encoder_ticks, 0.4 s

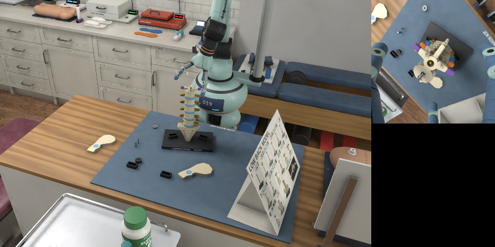R joints -11 9 100 -19 66 -89, 461 16 325, 8 -27 -96, -29 92 -28, 142, tips 0 -82 147, 71 41 147, -70 41 147. Torso joints 321. Base. Camera 1756 451 1054, -77 -28 -57, -36 93 3
1921,2150,3187,1834,2803,1039,142,0,-82,147,71,41,147,-70,41,147,321,0,0,2048

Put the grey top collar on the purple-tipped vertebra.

1936,2149,3167,1846,2822,1061,127,0,-69,147,61,35,147,-60,35,146,321,0,0,2048
